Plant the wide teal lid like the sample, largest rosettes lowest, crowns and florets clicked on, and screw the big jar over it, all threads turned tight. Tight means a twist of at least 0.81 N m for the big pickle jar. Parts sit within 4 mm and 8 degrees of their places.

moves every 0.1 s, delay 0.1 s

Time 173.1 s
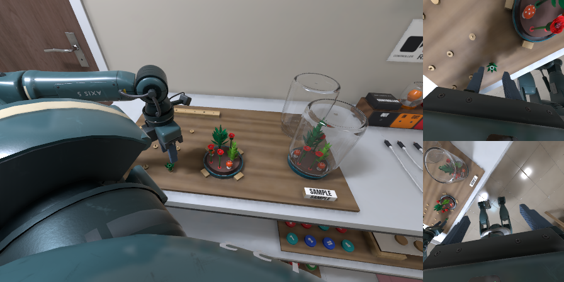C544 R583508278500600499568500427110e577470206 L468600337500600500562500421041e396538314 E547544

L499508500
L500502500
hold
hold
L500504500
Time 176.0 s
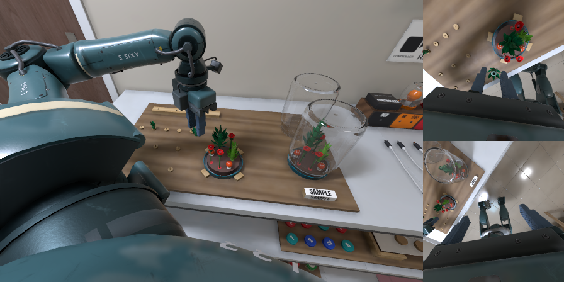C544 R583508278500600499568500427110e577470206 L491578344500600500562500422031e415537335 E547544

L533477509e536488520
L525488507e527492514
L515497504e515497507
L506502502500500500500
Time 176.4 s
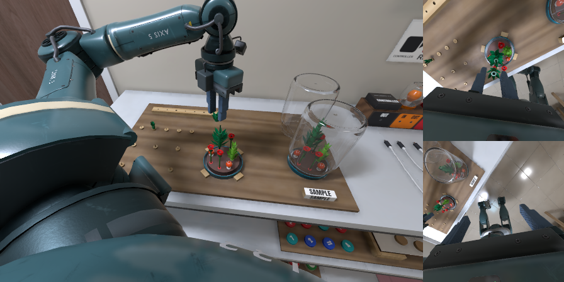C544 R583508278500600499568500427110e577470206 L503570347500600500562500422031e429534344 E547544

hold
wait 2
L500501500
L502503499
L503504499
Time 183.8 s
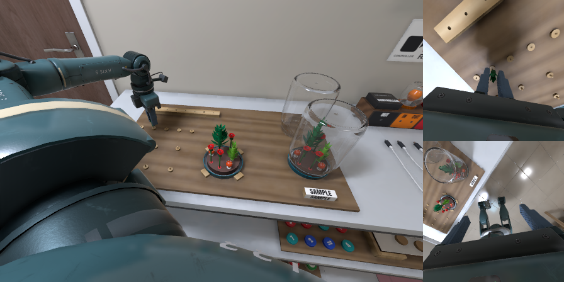C544 R583508278500600499568500427110e577470206 L444605386500600500562500422018e403538324 E547544

L536471477
L537473476
L538474476
L539475476
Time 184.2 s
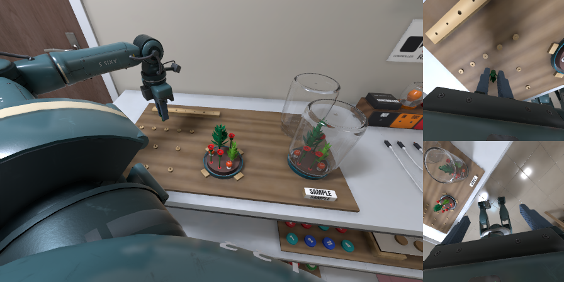C544 R583508278500600499568500427110e577470206 L461591375500600501562501422018e405538326 E547544

L540476475
L540477475
L540478475
L540479475
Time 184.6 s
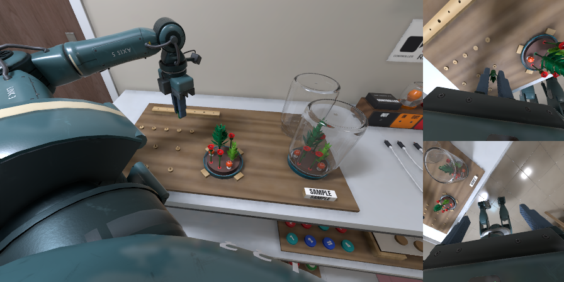C544 R583508278500600499568500427110e577470206 L477582366500600500562500422018e411538331 E547544

L540480475
L540481475e532492520
L538484476e532491519
L531490480e529493515
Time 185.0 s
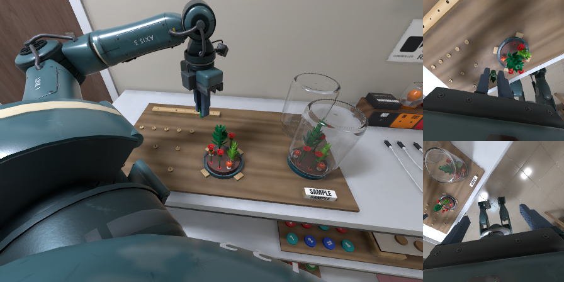C544 R583508278500600499568500427110e577470206 L495573355500600500562500422018e423535341 E547544

L521499487e520496509
L511503493e510498504
L504502498e503499501
hold
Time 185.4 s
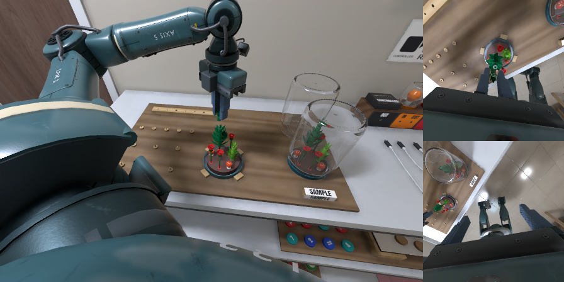C544 R583508278500600499568500427110e577470206 L505571348500600500562500422018e432533345 E547544

hold
hold
L501501500
L502502499
L502504499
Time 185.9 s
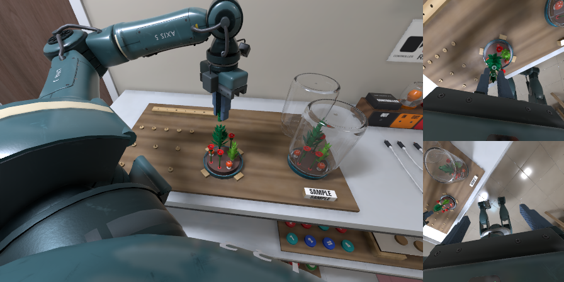C544 R583508278500600499568500427110e577470206 L506572348500600500562500422018e432533345 E547544

L501505500
L500506500
L500506500
L500505500
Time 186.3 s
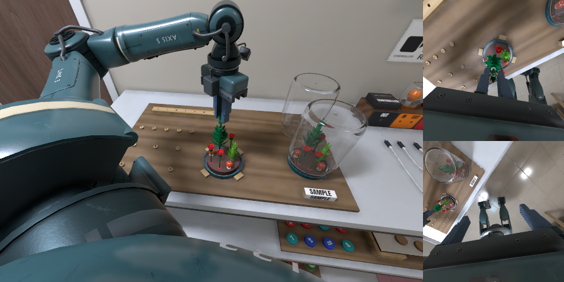C544 R583508278500600499568500427110e577470206 L506574348500600500562500422018e432534345 E547544

L500505500
L500506500
hold
hold
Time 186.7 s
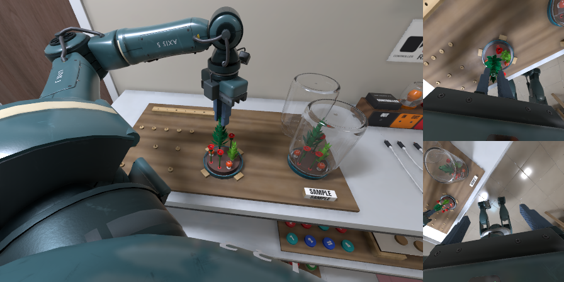C544 R583508278500600499568500427110e577470206 L506576348500600500562500422018e432534345 E547544

hold
L500501499
L500503500
L500505500
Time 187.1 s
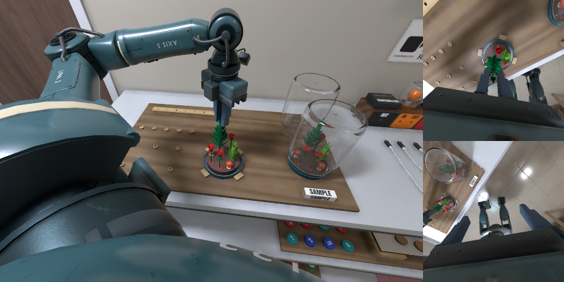C544 R583508278500600499568500427110e577470206 L506577348500600500562500422018e432534345 E547544

L500506500
L499507500
L499508500
L499508500
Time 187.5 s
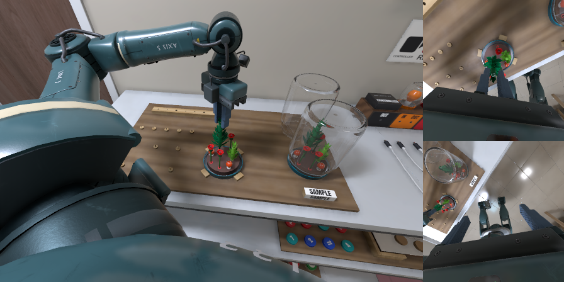C544 R583508278500600500568500427110e577470206 L506578348501600500562500422018e431535345 E547544

hold
hold
hold
hold
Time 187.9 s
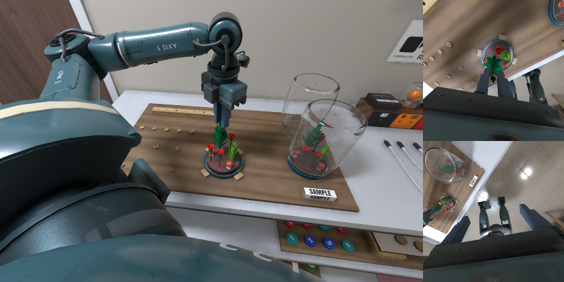C544 R583508278500600500568500427110e577470206 L506578348501600500562500422018e431535345 E547544

hold
L499504501499500500509
L498500501499500499510
L498499500
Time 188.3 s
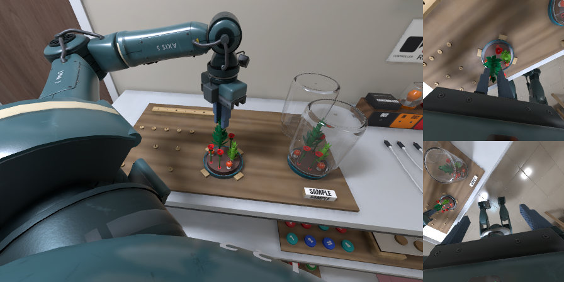C544 R583508278500600500568500427110e577470206 L506578348501600499562499422022e431535345 E547544

hold
hold
hold
hold
L500492500
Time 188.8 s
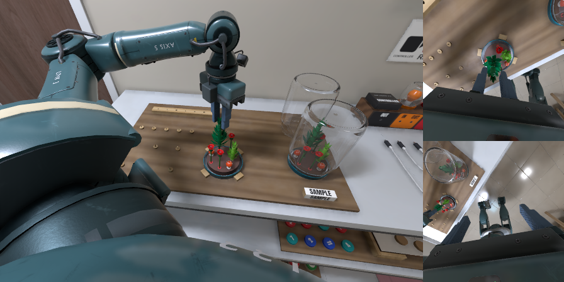C544 R583508278500600499568500427110e577470206 L505577348502600499562498422028e430535345 E547544

L500482500500500500540
L497469502501500501540
L493460505501500502540
L484462512500499501540
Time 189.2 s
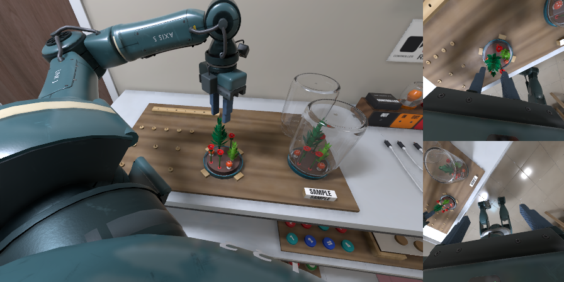C544 R583508278500600499568500427110e577470206 L505570348501600500562499422039e431533345 E547544

L476469519500500501540
L468479525500500501540
L465488528500500500540
L464494529500500500535e479501487
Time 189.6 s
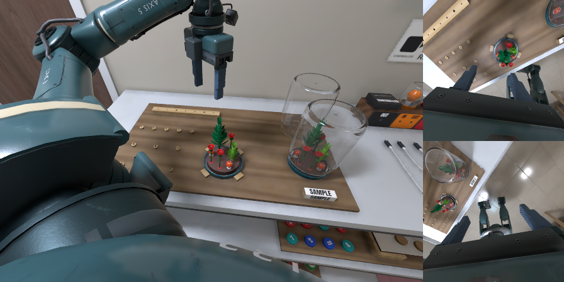C544 R583508278500600499568500427110e577470206 L493555357500600500563500422080e425532342 E547544

L467497526e480498486
L476499519e486498490
L485500511e493500495
L493500505e497501498
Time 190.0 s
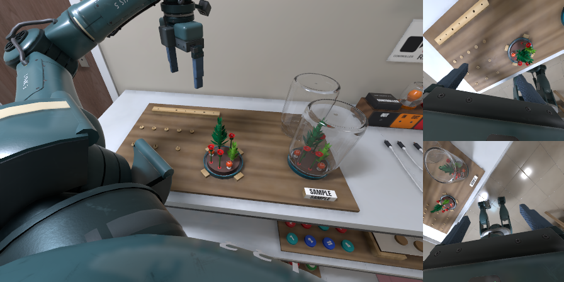C544 R583508278500600499568500427110e577470206 L481554367500600500563499422110e419532338 E547544

Le499500499
hold
L501500500
hold
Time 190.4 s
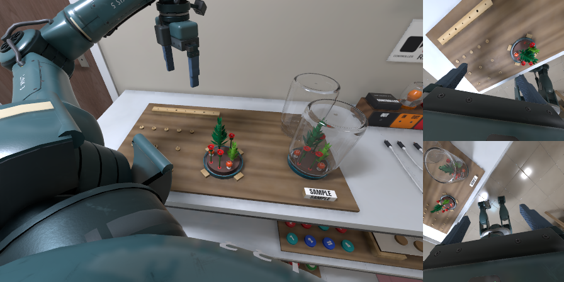C544 R583508278500600499568500427110e577470206 L479554368500600500563500422110e419532338 E547544

B502497506
B504492517
B507486529
B510481540
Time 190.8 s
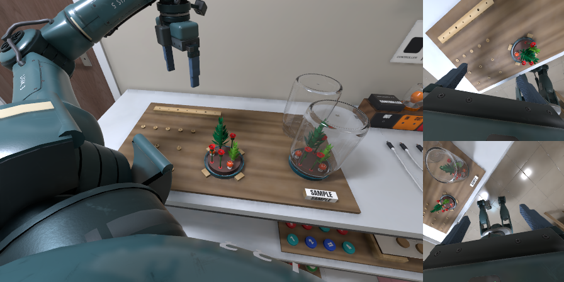C544 R583508278500600499568500427110e577470206 L479554368500600500563500422110e419532338 E547544

B514476550
B516472559
B518470565
B519468570
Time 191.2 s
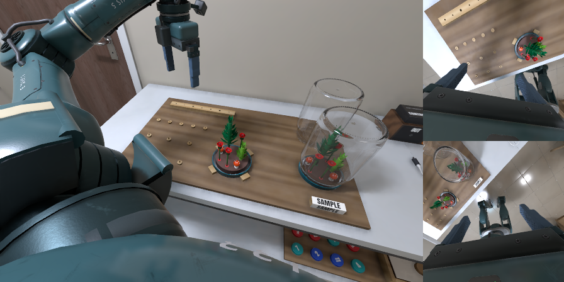C544 R583508278500600499568500427110e577470206 L479554368500600500563500422110e419532338 E547544

B520467573
B520466574
B520466573
B519468569
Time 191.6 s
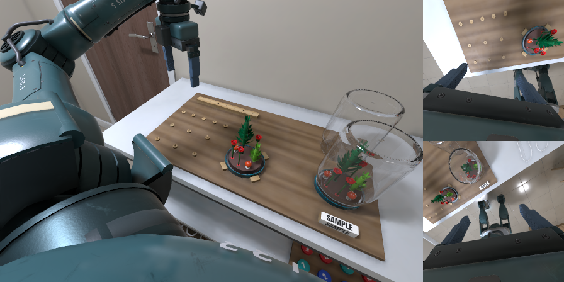C544 R583508278500600499568500427110e577470206 L479554368500600500563500422110e419532338 E547544

B517471563
B515474557
B513477549
B510482539
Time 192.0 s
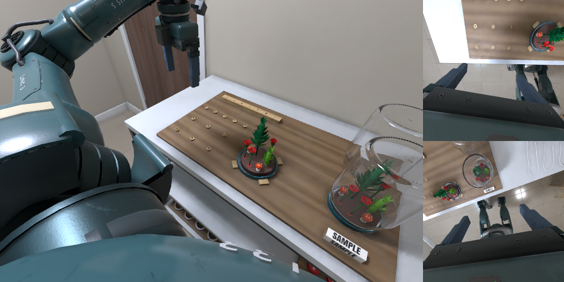C544 R583508278500600499568500427110e577470206 L479554368500600500563500422110e418532338 E547544

B507487528
B504493515
hold
hold
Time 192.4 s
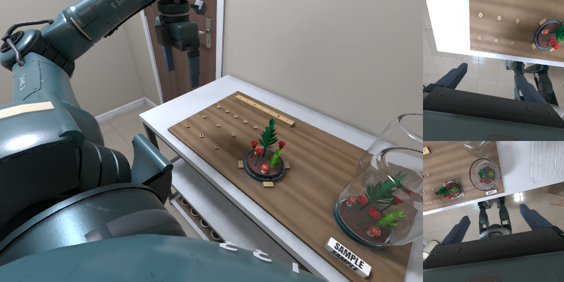C544 R583508278500600499568500427110e577470206 L479554368500600500563500422110e418532338 E547544

hold
hold
hold
E495500
E474500
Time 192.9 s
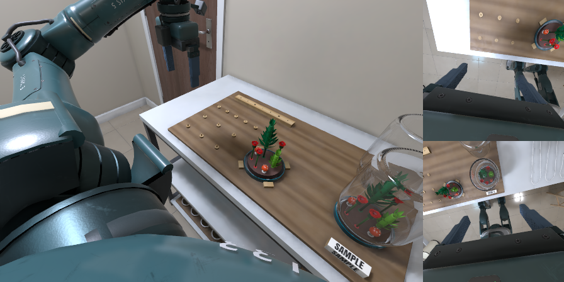C544 R583508278500600499568500427110e577470206 L479554368500600500563500422110e419532338 E547544

E442501
E410501
E391501
E390501
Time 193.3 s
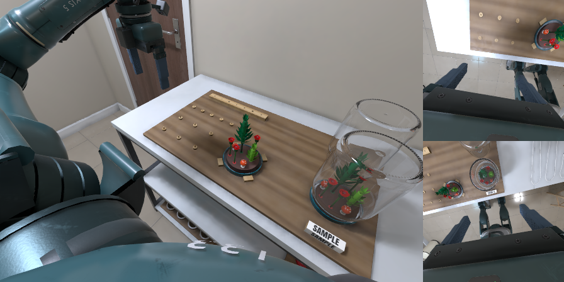C544 R571508294500600499582500442110e580470222 L452554361500600500577500436110e399532320 E535544

E409501
E443501
hold
hold
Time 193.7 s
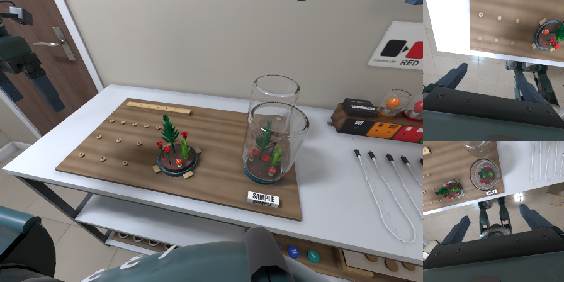C544 R539508318500600500598500480110e576470255 L403554332500600500596500472110e371532272 E512545

hold
hold
hold
hold
L506504502500497500460
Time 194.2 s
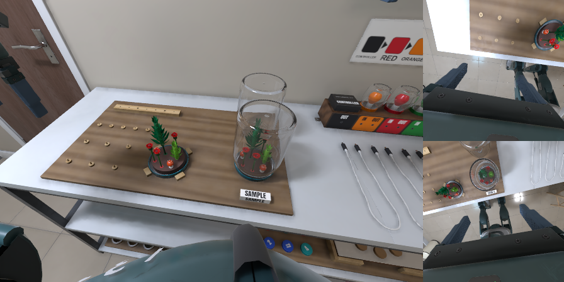C544 R536508319500600500599500483110e575470258 L400554328500600500597500476110e369531267 E510545

L514508504500494500460
L526510508500490500460
L537511511500486500460
L542511512500485500460
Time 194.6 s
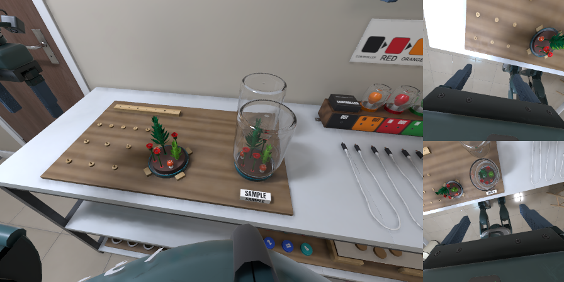C544 R536508319500600500599500483110e575470258 L408557331500600500599500487087e371530270 E510545

L543509512500484499460
L543508513501484499461
L543507513501484500500e518486527
L543507513500484500500e521485528
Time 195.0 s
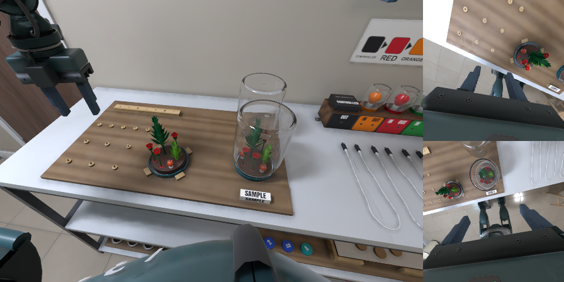C544 R536508319500600500599500483110e575470258 L427561336500600500599500511051e376525281 E510545

L543506513500483499500e523487528
L542507513500483499500e525491528
L542508513500484500500e527491527
L540509513500485500500e527491524
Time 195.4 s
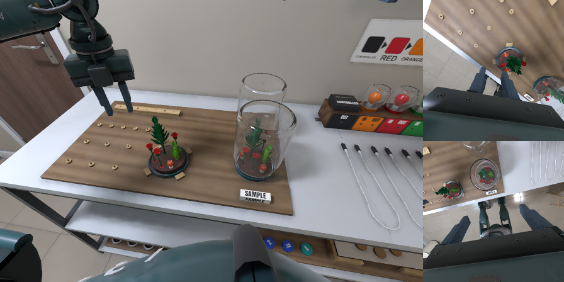C544 R536508319500600500599500483110e575470258 L446564342500600500593500536034e387520294 E510545

L537510512501486500500
L527509508501490499500
L516507504500493499500
L506504502
